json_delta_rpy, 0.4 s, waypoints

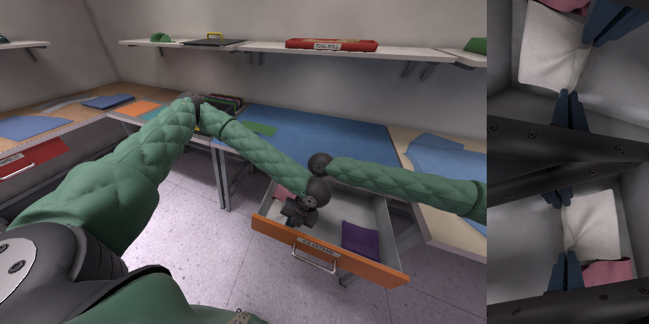R 576 -7 679, -32 16 -93, 2 99 17, 3. L 487 5 680, -3 17 -98, -2 -99 -17, 3. Base. Camera 140 34 1259, 69 31 -65, 41 -91 0

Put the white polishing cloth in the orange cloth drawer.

{"right": {"position": {"x": 0.9, "y": -6.3, "z": -11.1}, "rotation": {"roll": -0.4, "pitch": -0.2, "yaw": 0.0}, "grip": 0.04}, "left": {"position": {"x": 0.1, "y": -5.5, "z": -10.8}, "rotation": {"roll": -0.7, "pitch": -0.2, "yaw": 0.0}, "grip": 0.05}, "base": {"forward": 0.1, "left": 0.0, "turn_left": 0.0}}
